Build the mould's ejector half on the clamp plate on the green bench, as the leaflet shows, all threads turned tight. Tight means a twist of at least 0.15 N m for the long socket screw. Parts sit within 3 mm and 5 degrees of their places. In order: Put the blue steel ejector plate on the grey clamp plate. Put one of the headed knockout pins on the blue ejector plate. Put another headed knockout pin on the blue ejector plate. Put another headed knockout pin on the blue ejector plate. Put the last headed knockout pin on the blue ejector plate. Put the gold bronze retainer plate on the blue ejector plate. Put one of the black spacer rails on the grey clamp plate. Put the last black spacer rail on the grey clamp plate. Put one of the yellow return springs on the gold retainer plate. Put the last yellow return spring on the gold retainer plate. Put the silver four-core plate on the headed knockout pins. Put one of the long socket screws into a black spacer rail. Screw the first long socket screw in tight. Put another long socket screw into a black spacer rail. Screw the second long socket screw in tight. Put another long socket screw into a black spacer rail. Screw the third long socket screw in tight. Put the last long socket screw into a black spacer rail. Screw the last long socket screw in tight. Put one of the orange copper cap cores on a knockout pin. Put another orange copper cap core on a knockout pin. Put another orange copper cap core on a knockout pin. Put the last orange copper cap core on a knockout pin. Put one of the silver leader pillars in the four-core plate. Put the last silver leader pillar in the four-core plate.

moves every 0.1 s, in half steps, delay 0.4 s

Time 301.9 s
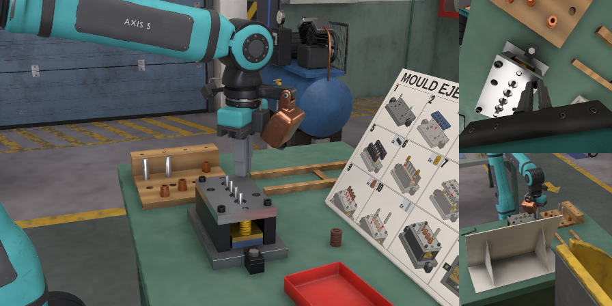C520 R505589459500600500548500588010

R498500502500636500500
R498500502500636500500
R498500501500630500500
R498500501500590500500
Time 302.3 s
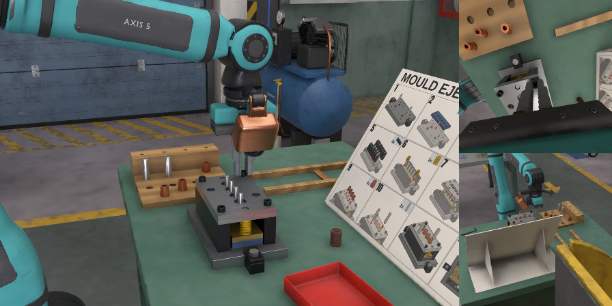C520 R505589459500600500599500513010

R498500501500546500500
hold
hold
hold
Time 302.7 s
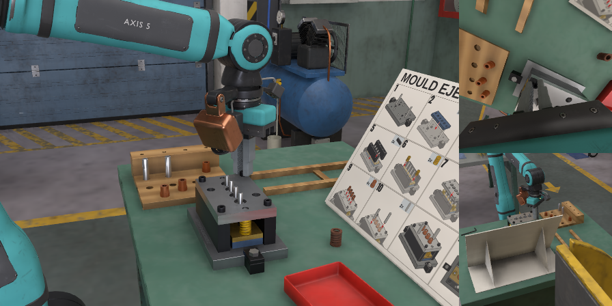C520 R505589459500600500577500436010

R497498500500500500500
hold
hold
hold
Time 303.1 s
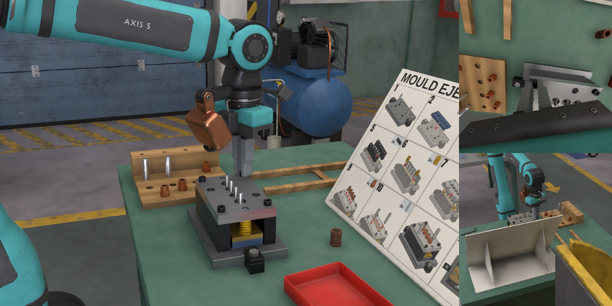C520 R505589459500600500562500421010

R497498500500500500500
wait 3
R497498500500492500510
R497498500500460500500
R499500502500424500500
R500500500500394500500
R500500500500378500500
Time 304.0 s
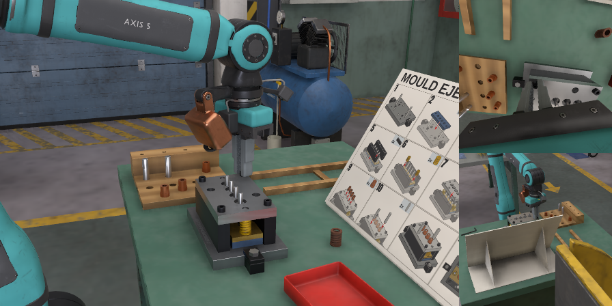C520 R505589459500600500561500421010

R497498499500368500500
R497498499500364500500
R498498500500364500500
R498498500500364500500
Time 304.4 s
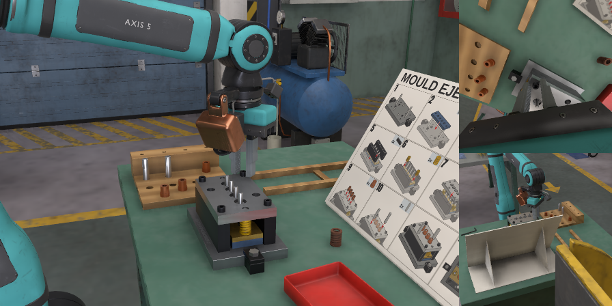C520 R505590459500600500590500456020

R498498499500364500500
R498496499500364500500
R498498499501364498500
R499498498502364499500
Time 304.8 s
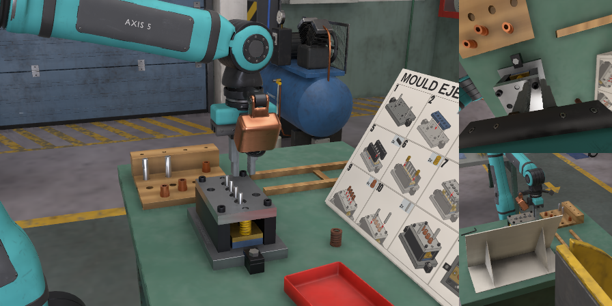C520 R505590459500600500593500537020

R497498499502364499500
R498498500500364500500
R498498500500364500500
R498498500500364500500
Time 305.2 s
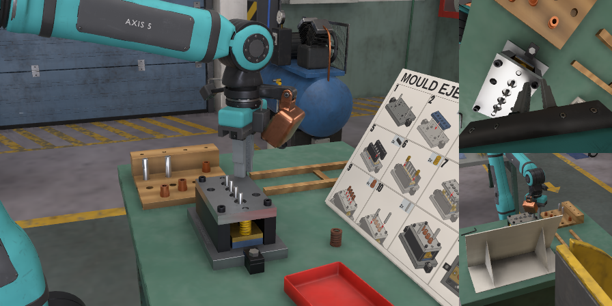C520 R505590459500600500535500594020

R498498499500364500500
R498498499500364500500
R499498499500364500500
R499498498500364500500
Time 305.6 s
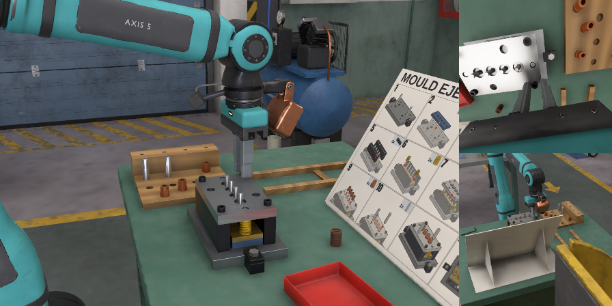C520 R505590459500600500454500589020

R497498499500364500500
R498498500500364500500
R498498500500364502500
R498498499499364502500
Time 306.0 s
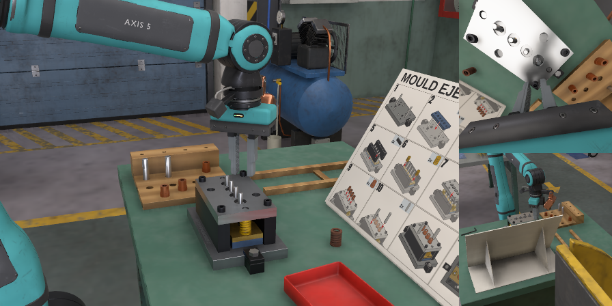C520 R505590459500600500407500535020

R498498499500364500500
R498498499500364500500
R499498498500364500500
R500498500500364500500
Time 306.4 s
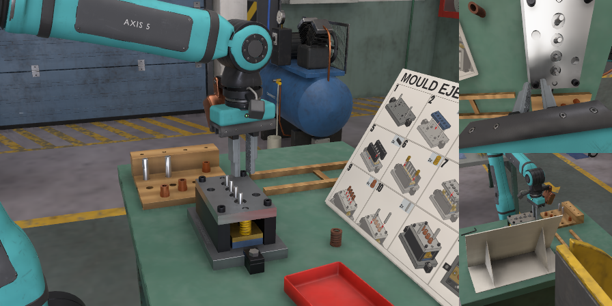C520 R505590459500600500416500445020

R498498501500414500500
R498498500500502500500
R498498500500584500479
R498498500500626500500
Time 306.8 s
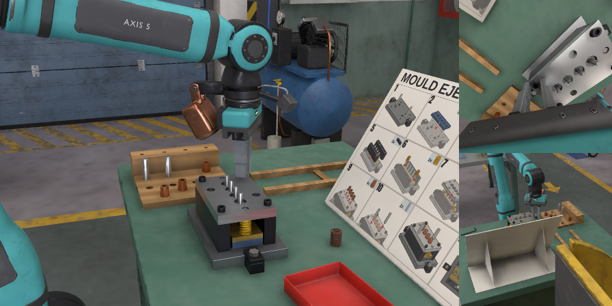C520 R505590459500600500484500401020

R498498498500636500500
R498498501500636500500
R498498501500636500500
R498498501500636500500
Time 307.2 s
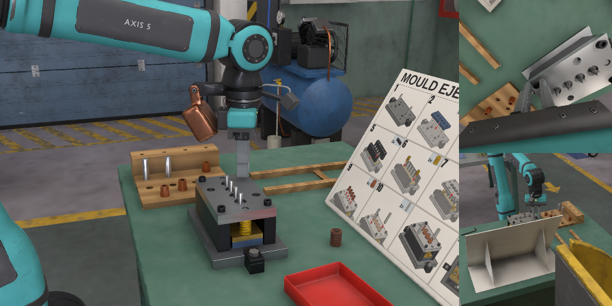C520 R505590459500600500481500402012

R499498502501636498500
R499498502501636498500
R498498501500638498500
R498498502502638498500
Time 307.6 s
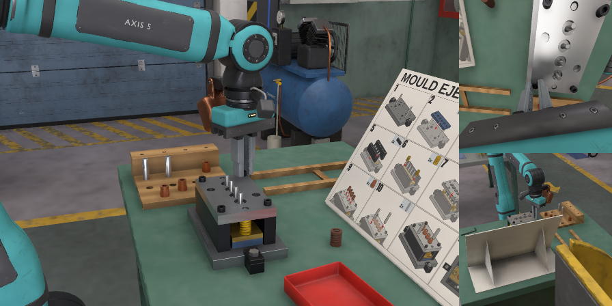C520 R505590459500600500420500440012

R498498502502636498500
R499498503501636497500
R500498503500636500500
R499498501500636500500
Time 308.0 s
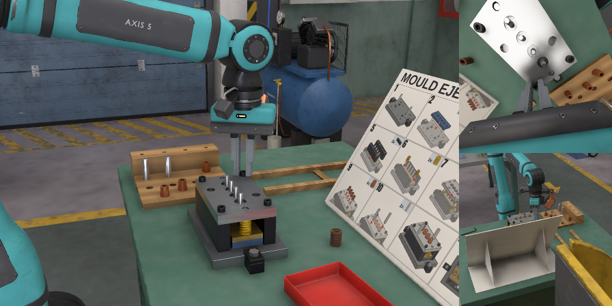C520 R505590459500600499404500529012

R499498502501636498500
R499498502501636498500
R500498502500636498500
R500498502500636500500
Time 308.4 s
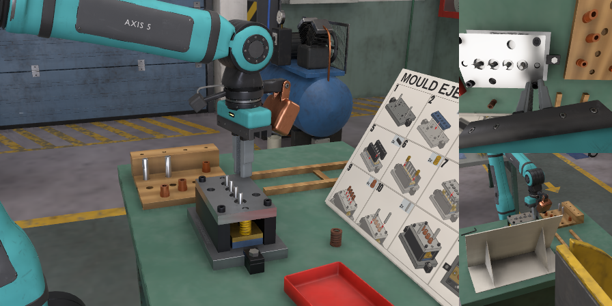C520 R505590459500600500448500586012

R500498500500638500500
R498498501500638500500
R498498501500636500500
R499498502500636500500
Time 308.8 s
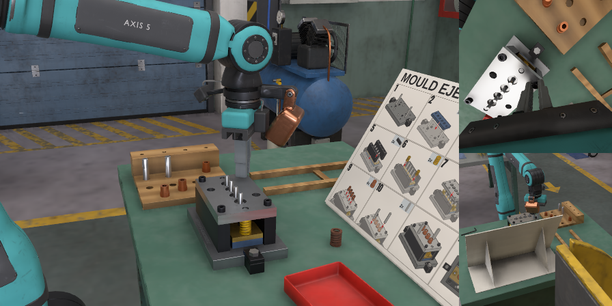C520 R505590459500600500528500596012

R499498502500636500500
R498498500500636500500
R498498500500636500500
R498498500500636500500
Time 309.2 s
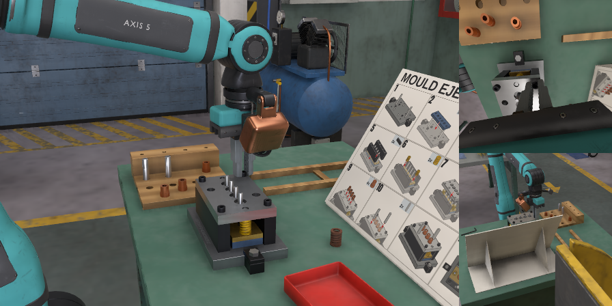C520 R505590459500600500594500533012

R498498501500612500500
R498498501500568500500
hold
hold
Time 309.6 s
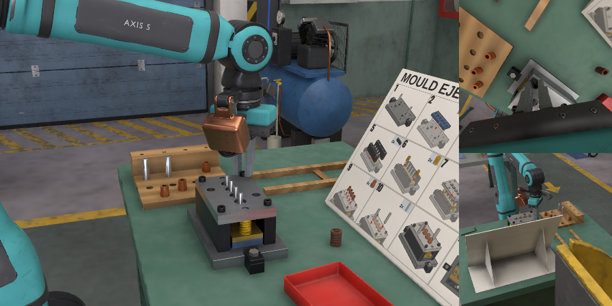C520 R505590459500600500588500452012

hold
hold
R497498500500454500510
R497498500500410500509
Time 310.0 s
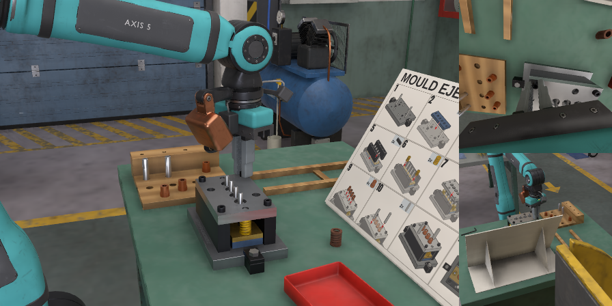C520 R505590459500600500562500422012

R497498500500376500500
R498498501500368500500
R498498501500368500500
R498498501500368500500
R498498498500370500500
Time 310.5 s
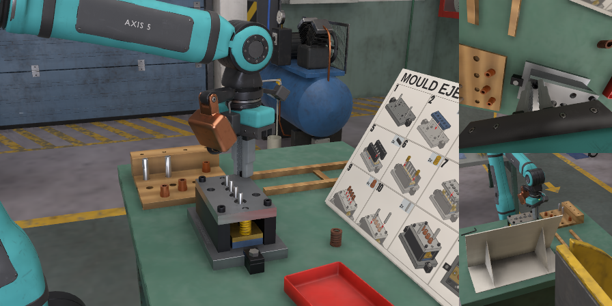C520 R505590459500600500578500437012

R498498498500370500500
R498498499500370500500
R498498499500370500500
R497498500500370500500
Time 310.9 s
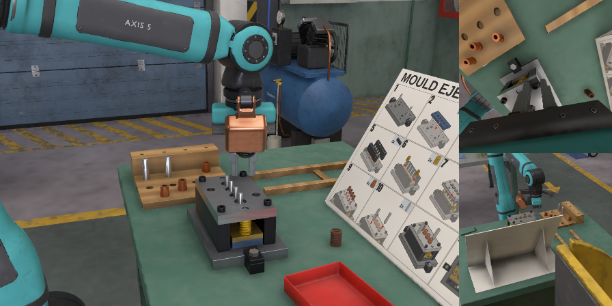C520 R505590459500600500599500512021

R497498500500370500500
R497498499502368499500
R498498499502368500500
R498498498500370500500
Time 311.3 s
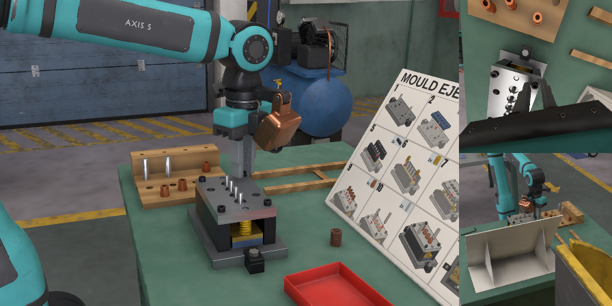C520 R505590459500600500560500580021

R498498500500370500500
R500498500500370500500
R500498500500370500500
R499498499500370500500
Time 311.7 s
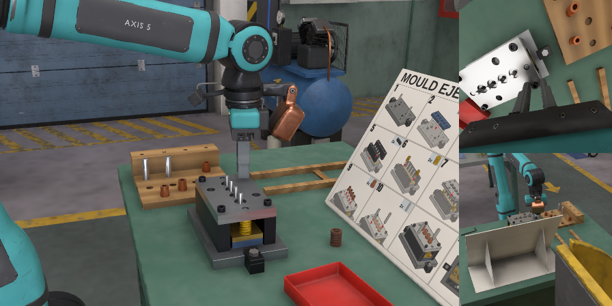C520 R505590459500600500484500599021

R497498500500370500500
R497498499500370500500
R498498500500370500500
R498498500500368502500
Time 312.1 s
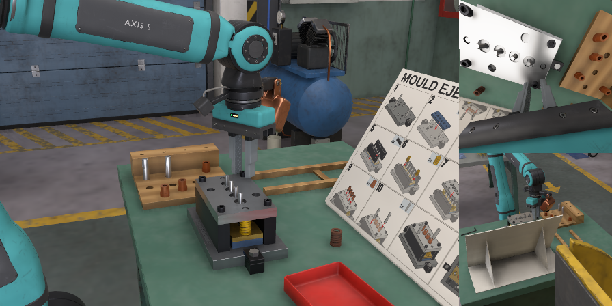C520 R505590459500600500418500558021

R498498500500368502500
R498498499500370500500
R498498499500384500500
R499498499500458500500
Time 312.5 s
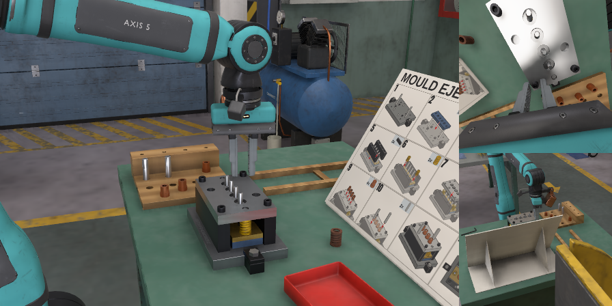C520 R505590459501600500402501482021

R499498498500542500479
R500498500500604500500
R498498501500626500500
R499498501500630500500
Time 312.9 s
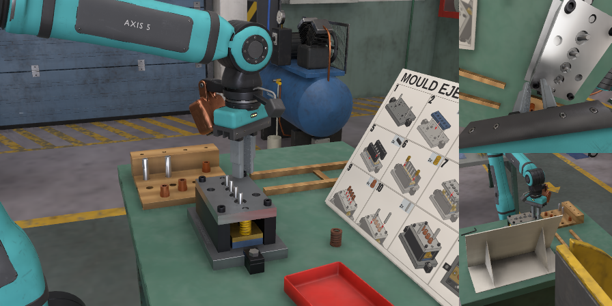C520 R505590459500600500437500422021

R499498502501630498500
R499498502501628498500
R498498502500628498500
R498498500500628498500
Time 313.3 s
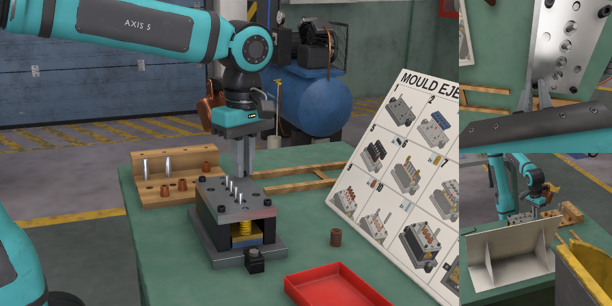C520 R505590459500600500416500446012

R498498500502630498500
R498498501502630499500
R498498501502628499500
R499498501500628500500
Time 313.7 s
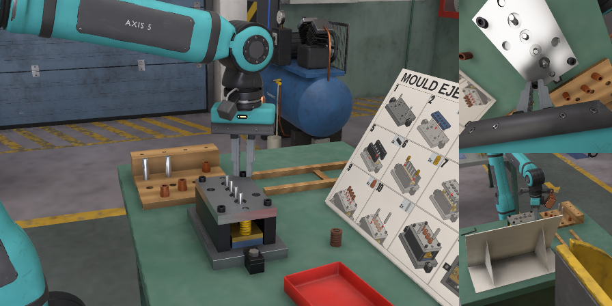C520 R505590459500600500402500522012

R499498502500628500500
R497498501500628500500
R498498502500628500500
R498498502500628500500
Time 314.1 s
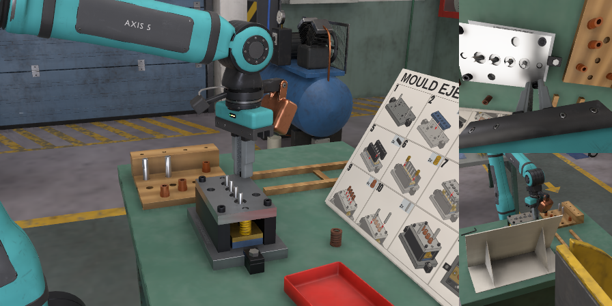C520 R505590459500600500447500585012

R498498500500628500500
R498496501500628500500
R498496501500628500500
R499496501500630500500
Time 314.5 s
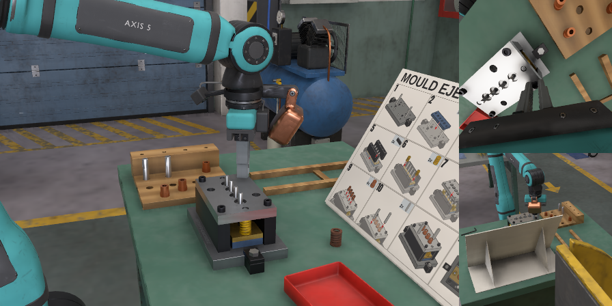C520 R505590459500600500523500597012

R499498502500622500500
R499498502500586500500
R498498500
R498498500500500500500
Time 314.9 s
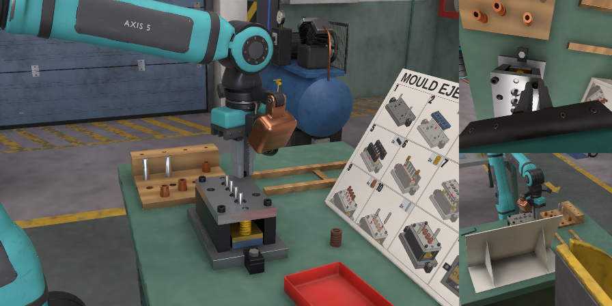C520 R505590459500600500585500553012

hold
hold
hold
hold
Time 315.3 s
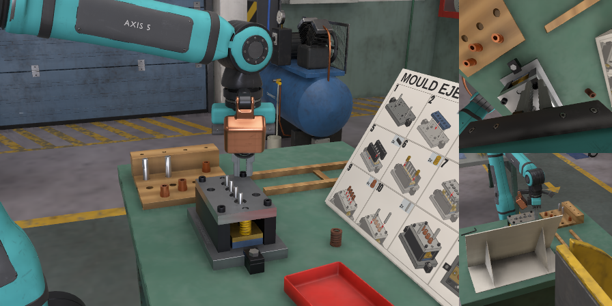C520 R505590459500600500600500499012

R498498498500492500510
R498498498500462500500
R498498500500428500500
R498498500500402498500
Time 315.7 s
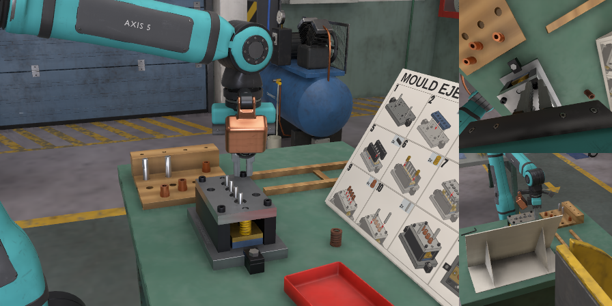C520 R505590459500600500600500503011

R498498500500406498500
R498498499500472500500
R498498499500550500478
R498498499500608500500
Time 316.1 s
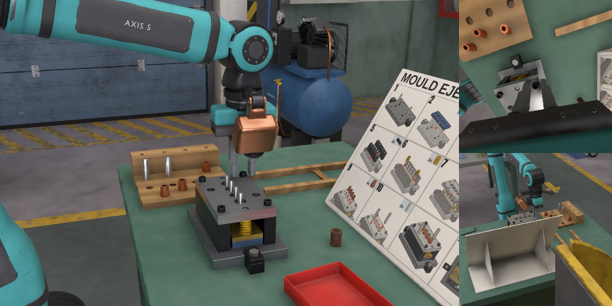C520 R505590459500600500597500522021

R498498499500628500500
R498498499500632500500
R498498500500632500500
R498498500500632500500
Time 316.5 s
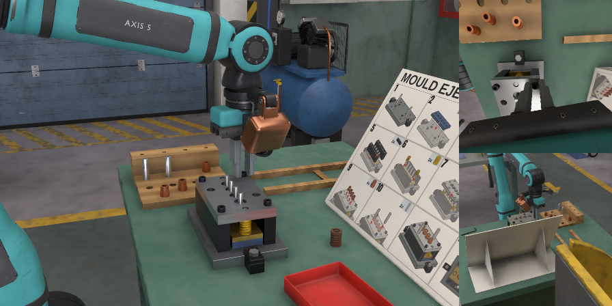C520 R505590459500600500593500538012

R497498499501624502500
R497498499501586502500
R497498500501544502500
hold
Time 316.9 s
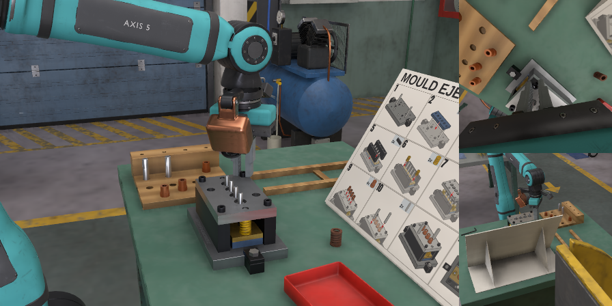C520 R505590459501600500595499469012

hold
hold
R497498500500500500510
hold
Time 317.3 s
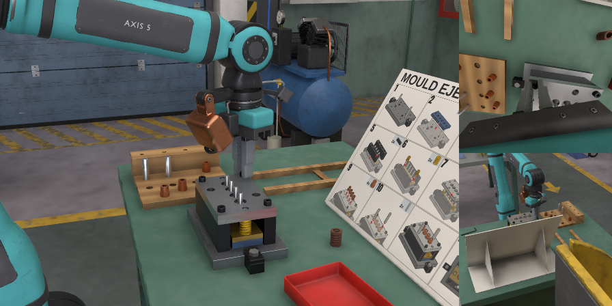C520 R505590459500600500563500422011

hold
hold
hold
hold
R498486499500500500508
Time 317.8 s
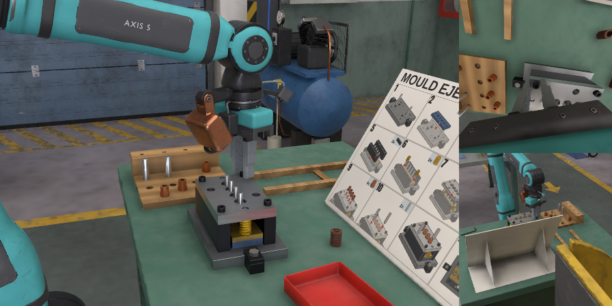C520 R505590459500600500562500422021

R497476500
R495464503500490500500
R491462511500480500500
R486468520500468500500
R482480529500460500500
R475492534500456500500
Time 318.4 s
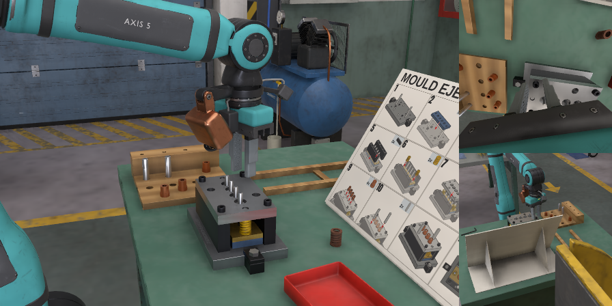C520 R505588459500600500562500422029

R474502537500454500500
R474508535500454500500
R476512536500454500500
R476514534500454500500
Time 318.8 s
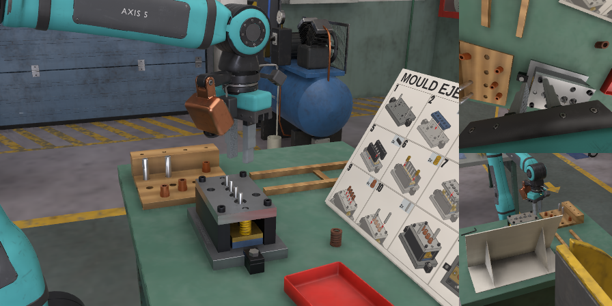C520 R503583462500600500574500433029

R475516536502454499500
R475518536502454499500
R475518535502454499500
R477518532500454502500
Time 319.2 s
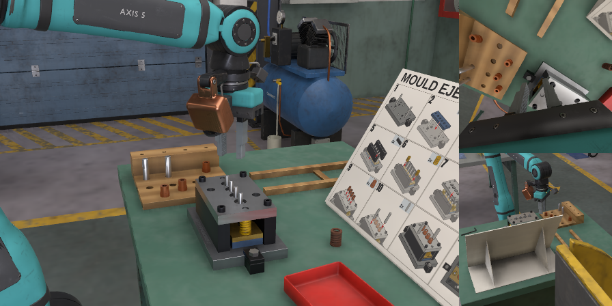C520 R499584469500600500590500456029

R477518532500454502500
R477520532500454500500
R477522533500456500500
R478524531500460500500
